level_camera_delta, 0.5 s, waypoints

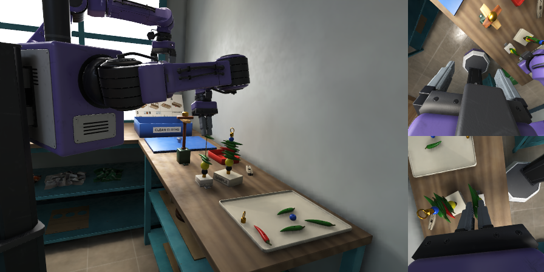R 24 210 954, 15 93 -34, -92 0 -40, 14. L -182 -18 1119, 0 100 0, 81 0 -58, 94. Base. Camera 426, 1 23 97, 100 -6 0

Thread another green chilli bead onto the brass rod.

R500550499500500500496 L500500500
